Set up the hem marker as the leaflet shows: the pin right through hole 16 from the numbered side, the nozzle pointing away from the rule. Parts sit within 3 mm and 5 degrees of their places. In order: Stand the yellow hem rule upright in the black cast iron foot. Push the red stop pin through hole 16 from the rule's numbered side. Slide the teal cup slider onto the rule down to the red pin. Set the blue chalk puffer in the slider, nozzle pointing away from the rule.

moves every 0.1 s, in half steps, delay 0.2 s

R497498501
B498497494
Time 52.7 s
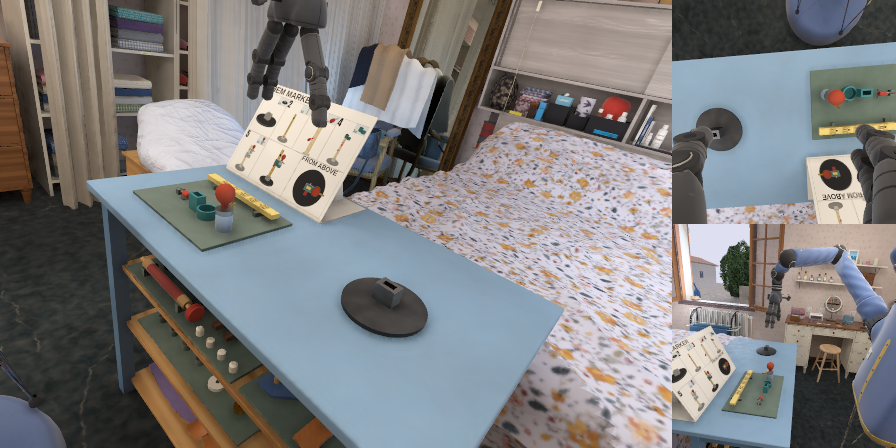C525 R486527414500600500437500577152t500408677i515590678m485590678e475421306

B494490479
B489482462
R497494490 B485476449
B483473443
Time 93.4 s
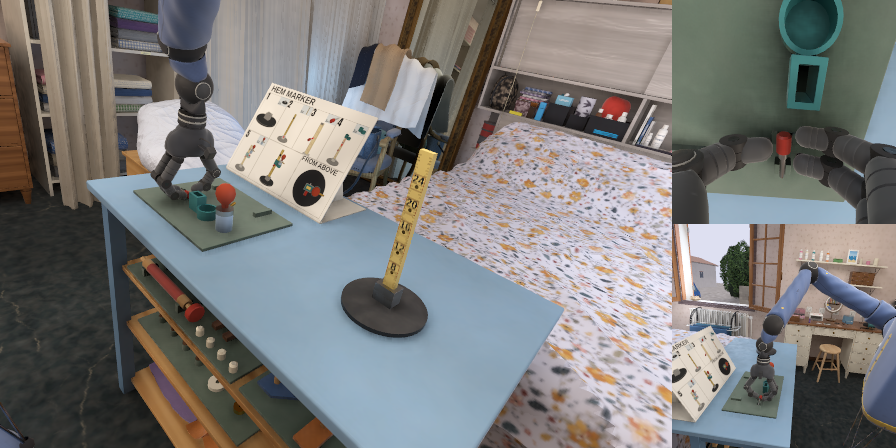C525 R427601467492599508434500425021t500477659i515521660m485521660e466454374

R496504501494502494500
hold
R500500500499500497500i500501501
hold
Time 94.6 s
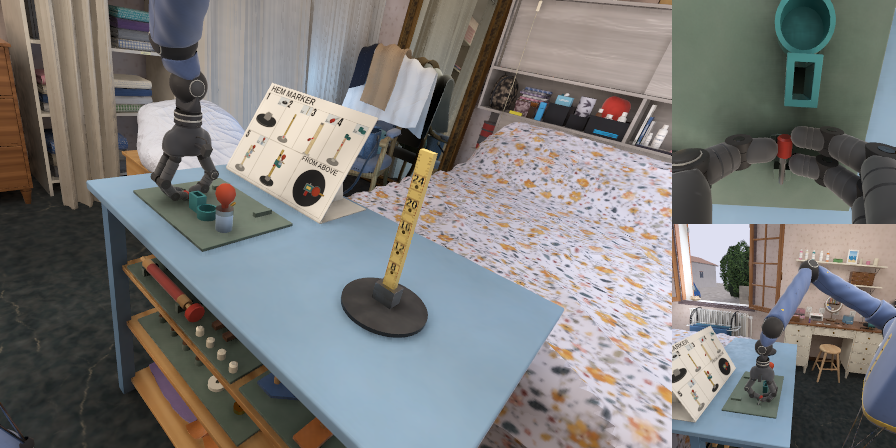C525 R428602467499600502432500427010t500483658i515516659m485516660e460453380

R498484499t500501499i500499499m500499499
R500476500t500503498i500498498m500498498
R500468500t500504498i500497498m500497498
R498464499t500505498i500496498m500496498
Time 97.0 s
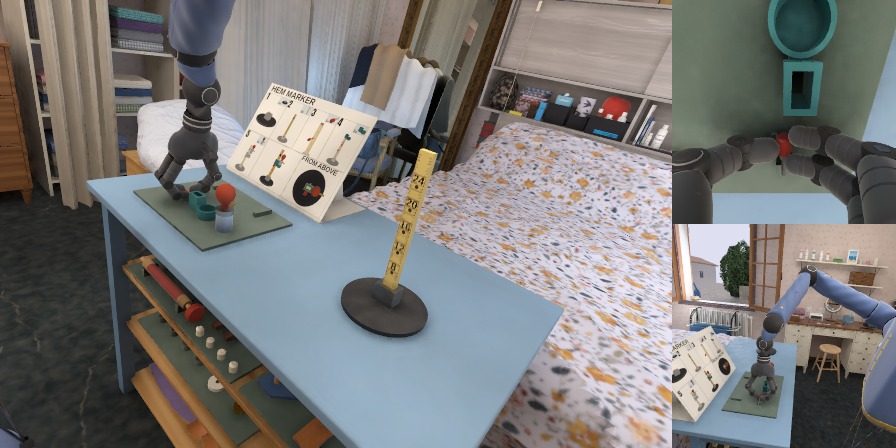C525 R428601467485598512429498430007t500484659i515514661m485512660e472458368

Rt500495500i500505500m500505500
Rt500496500i500506500m500507500
Rm500505500
Ri500502500
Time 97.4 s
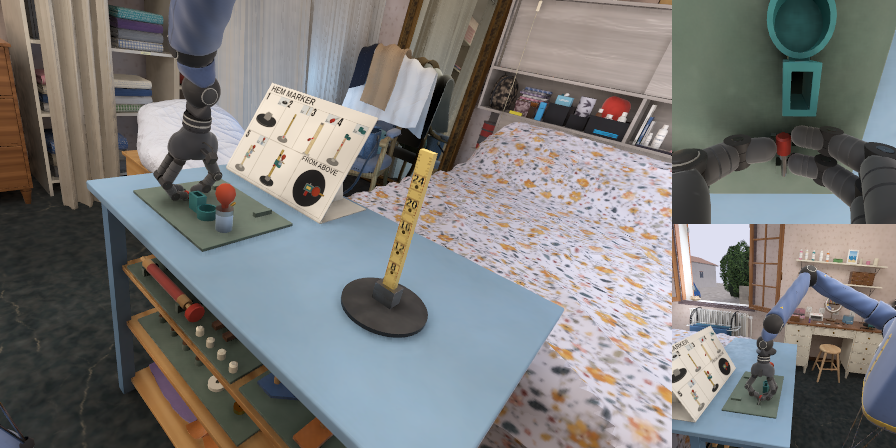C525 R428601467485598512429498430014t500480659i515517661m485516660e472458368

hold
R497498501499500497500
R497500501493494489500
R495502502487490481500
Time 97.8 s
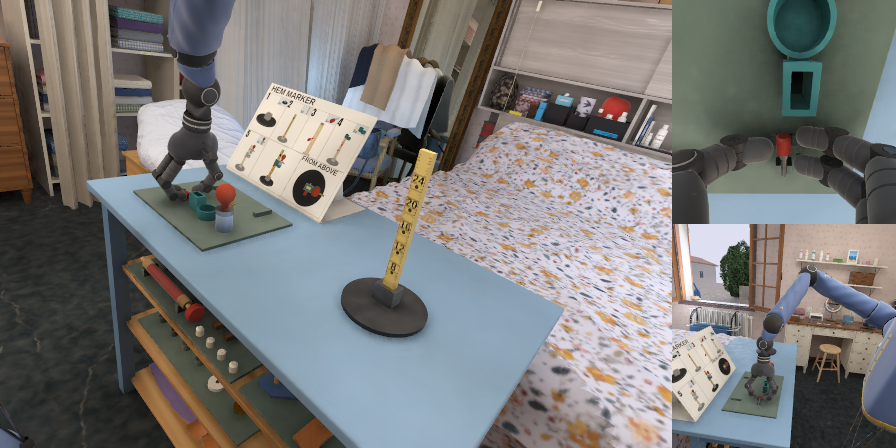C525 R428601467486598512429498430020t500478659i515521661m485521660e472458368

R492502504485490482500
R494502500489494488500
R496502499494496492500
Ri500501500
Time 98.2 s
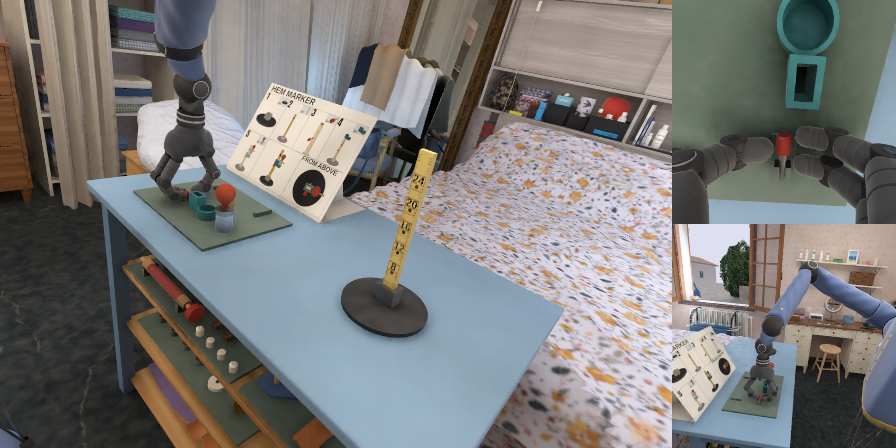C525 R427602467496600502433499425020t500478658i515520660m485521660e462454378

hold
hold
Rt500505501i500496501m500495500
R498500499
Ri500496501m500495500
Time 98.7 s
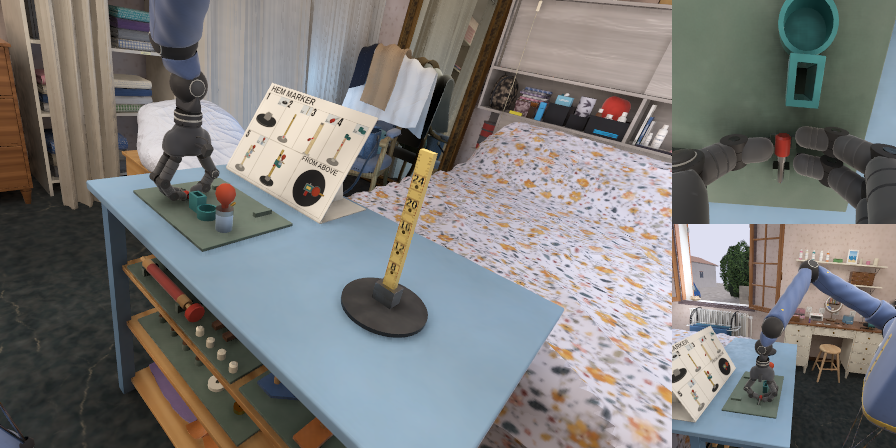C525 R428602467498600501434500425020t500478658i515520659m485520660e460453380

Rt500503500i500495500m500495500
Rt500503500i500495500m500495500
Rt500498500i500500501m500495500
Ri500501500m500495500
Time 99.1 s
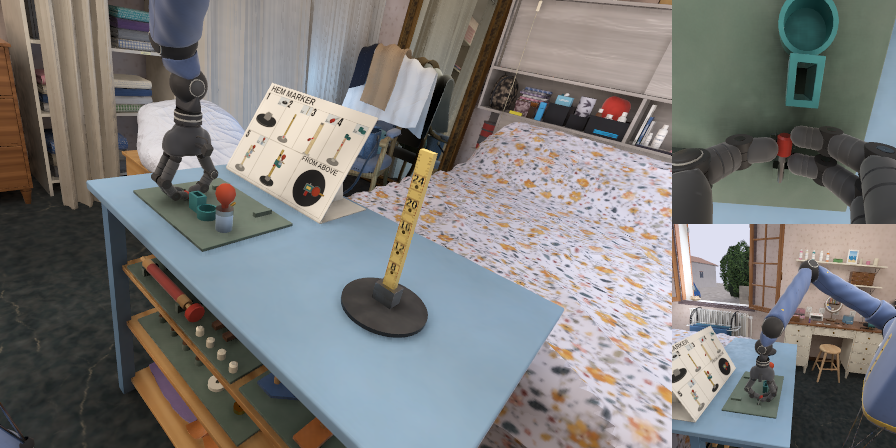C525 R428602467498600501434500425009t500483659i515515660m485514660e460453380

Rt500501499i500499499m500499499
Rt500504499i500498500
Rt500505498i500497499m500499498
hold
